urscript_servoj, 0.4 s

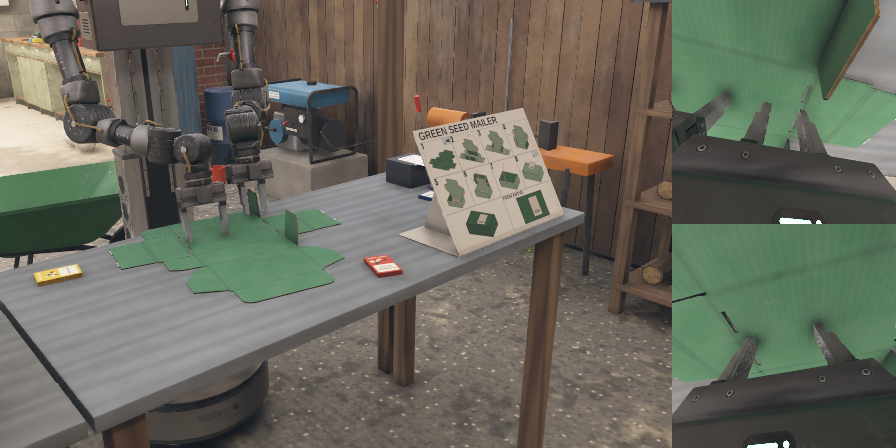R joints 18 0 -36 73 -6 -77 45, 514 -68 17, 24 -2 -97, 7 100 0, 80. L joints 13 -3 -33 82 13 -82 16, 501 70 48, 24 -2 -97, 7 100 0, 36. Torso joints 928. Base. Camera 1937 -593 574, -79 50 -34, 54 84 -2
servoj([0.3184, -0.0072, -0.6301, 1.2668, -0.0966, -1.3403, 0.7938]) # right
rq_move(71) # right
servoj([0.2298, -0.0474, -0.5709, 1.4389, 0.2304, -1.4366, 0.2716]) # left
rq_move(170) # left
set_torso([0.928])
set_base([0.000, 0.000, 0.0000])

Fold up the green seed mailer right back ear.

servoj([0.3245, -0.0130, -0.6356, 1.2224, -0.0936, -1.3100, 0.7950]) # right
rq_move(70) # right
servoj([0.2658, -0.0627, -0.5506, 1.3864, 0.2193, -1.4260, 0.2637]) # left
rq_move(139) # left
set_torso([0.927])
set_base([0.000, 0.000, -0.0004])
